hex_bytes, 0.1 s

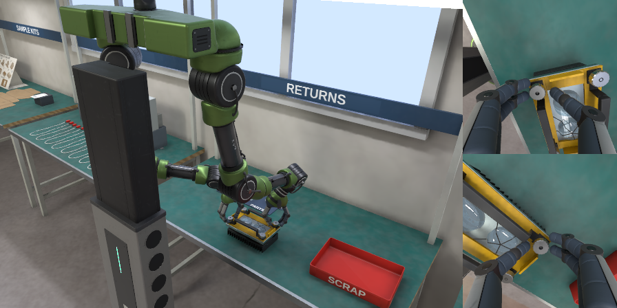R 184 990 1308, 0 100 0, 99 0 14, 30, tips 0 -24 145, 12 23 147, -12 23 147. L -3 991 1344, 0 100 0, 85 0 53, 31, tips 0 24 145, 12 -23 147, -12 -24 147. Base. Camera 1862, 0 45 89, 100 0 0

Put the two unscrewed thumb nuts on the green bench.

800800800800800800D0F8008378018007CA8018007CA801800800800800800800D0D8007F17F480081C7F48008197F3800800800
